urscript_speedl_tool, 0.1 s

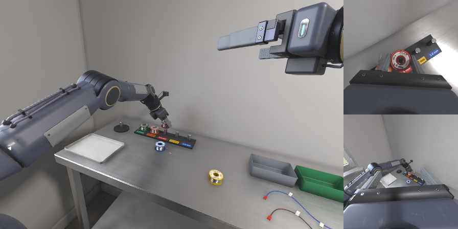R 139 -12 314, -49 15 86, 87 8 48, 110. L -1 381 799, 48 82 31, 55 0 -84, 54. Camera 468, 3 38 92, 100 -8 0

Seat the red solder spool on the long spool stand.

speedl(in_tool([0.000, 0.000, 0.000, 0.00, 0.00, 0.00]), a=5) # right
rq_move(0) # right
speedl(in_tool([-0.028, 0.008, 0.046, 0.00, 0.00, 0.00]), a=5) # left
rq_move(153) # left
